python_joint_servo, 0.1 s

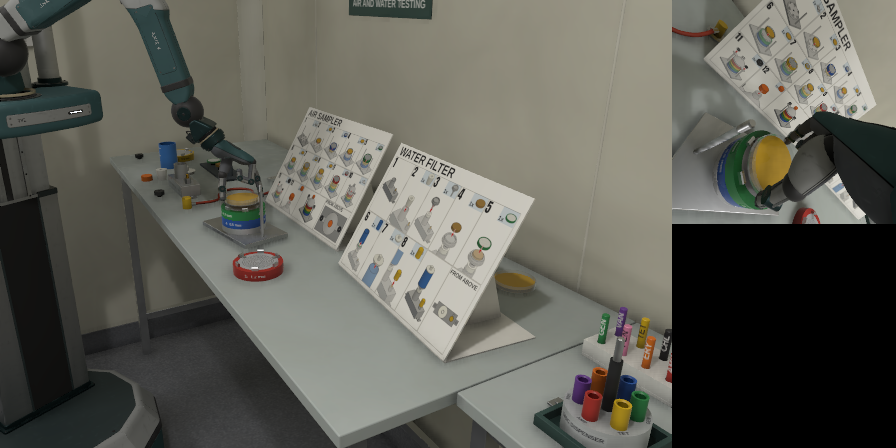R joints -35 49 114 -22 -22, 498 311 952, 18 -14 -97, 61 80 0, 55, tips 15 0 125, 15 95 126, 6 45 62. Torso joints 812. Base. Camera 1517 -702 1412, -55 76 -36, 81 58 0
arm.servo_j([-0.616, 0.863, 1.989, -0.389, -0.384])
arm.gripper.move(0.055)
arm.move_thumb(0.015, 0.000, 0.125)
arm.move_index(0.015, 0.095, 0.126)
arm.move_middle(0.006, 0.045, 0.062)
torso.move(0.812)
base.move(0.000, 0.000, 0.000)

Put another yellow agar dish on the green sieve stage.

arm.servo_j([-0.617, 0.886, 1.979, -0.404, -0.382])
arm.gripper.move(0.039)
arm.move_thumb(0.015, 0.009, 0.126)
arm.move_index(0.015, 0.087, 0.128)
arm.move_middle(0.006, 0.045, 0.063)
